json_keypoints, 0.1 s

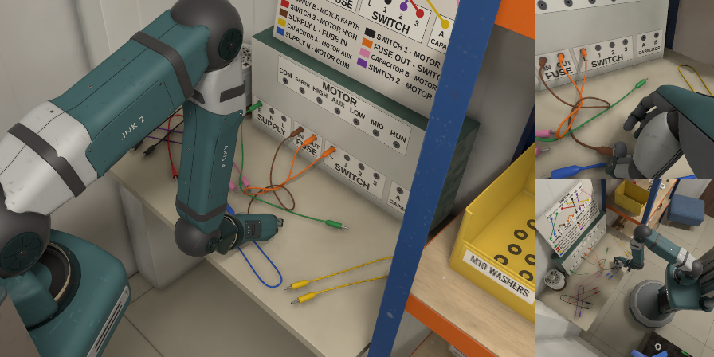R 491 -159 834, 63 30 -72, 33 -94 -11, 11, tips 17 29 106, 18 65 108, 6 43 74. Base. Camera -258 -393 1717, 69 19 -70, 27 -96 1
{"arm": {"points": [415.5, -195.2, 920.0, 485.9, -144.6, 835.6, 495.9, -173.3, 832.3], "thumb": [17.5, 28.7, 106.2], "index": [17.7, 65.3, 107.9], "middle": [6.4, 43.3, 74.1]}, "base": [0.0, 0.0, 0.000]}

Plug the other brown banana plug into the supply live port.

{"arm": {"points": [432.7, -184.9, 900.6, 507.3, -129.2, 823.3, 517.1, -158.2, 818.1], "thumb": [17.5, 28.4, 106.3], "index": [17.7, 65.8, 107.9], "middle": [6.4, 43.4, 74.2]}}
